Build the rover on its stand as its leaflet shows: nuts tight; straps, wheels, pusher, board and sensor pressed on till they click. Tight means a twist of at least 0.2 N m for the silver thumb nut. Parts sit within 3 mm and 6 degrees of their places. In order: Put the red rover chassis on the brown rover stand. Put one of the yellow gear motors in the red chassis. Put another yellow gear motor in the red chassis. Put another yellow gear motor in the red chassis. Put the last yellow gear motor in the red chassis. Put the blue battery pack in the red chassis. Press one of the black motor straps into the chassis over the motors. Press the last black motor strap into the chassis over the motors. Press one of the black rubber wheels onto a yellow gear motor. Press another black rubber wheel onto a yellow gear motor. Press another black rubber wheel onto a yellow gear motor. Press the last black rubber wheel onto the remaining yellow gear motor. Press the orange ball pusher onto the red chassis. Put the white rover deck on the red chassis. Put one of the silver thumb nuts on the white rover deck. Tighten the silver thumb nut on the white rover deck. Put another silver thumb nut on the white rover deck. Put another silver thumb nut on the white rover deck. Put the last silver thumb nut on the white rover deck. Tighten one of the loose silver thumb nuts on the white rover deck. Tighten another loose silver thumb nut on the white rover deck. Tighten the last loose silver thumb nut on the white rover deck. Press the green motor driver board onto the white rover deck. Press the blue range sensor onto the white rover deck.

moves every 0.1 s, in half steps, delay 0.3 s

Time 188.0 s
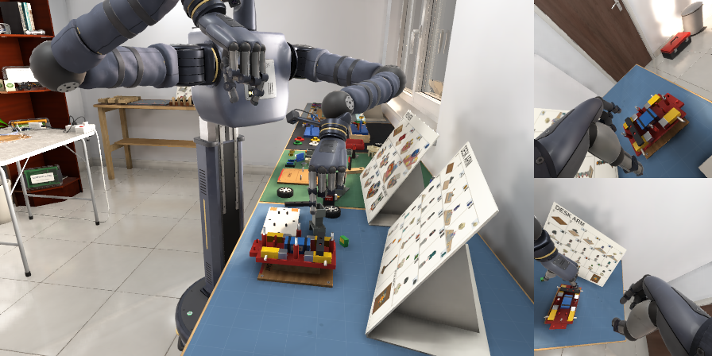C519 R488518412500600500583500444016t515525624i515569626m506544574r490540566l478539559e397507436 L526577438499600495535505593067t515509624i515397625m506457574r490460566l479461560e587521522

L496502587503536499500
L497500585502536501500
L497500585503538502500
L496502587504538500500
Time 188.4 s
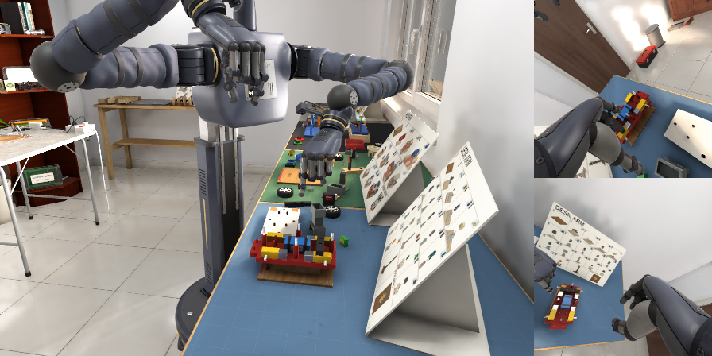C519 R488518412500600500583500444016t515525624i515569626m506544574r490540566l478539559e397507436 L525576459499600496562504578067t515509624i515397625m506457574r490460566l479461560e598518535

L496502587503536499500
L496502587503536499500e519492542
L496502587503538499500
L497502585503538499500
